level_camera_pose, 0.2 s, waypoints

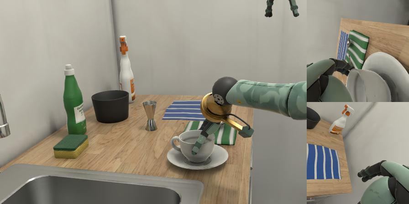R 364 54 988, 0 100 0, -47 0 88, 81, tips 13 -10 103, 18 89 104, 3 90 105. L 90 330 746, -48 86 19, -34 1 -94, 81, tips 14 19 99, 18 -99 98, 3 -98 101. Camera 1297, -2 29 96, 100 7 0
R591514497500600500453500588081t500500500i500500500m500500500 L523583437452586519466501406081t500500500i500500500m500500500

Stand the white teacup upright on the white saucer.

R591513497 L523577436t499501500
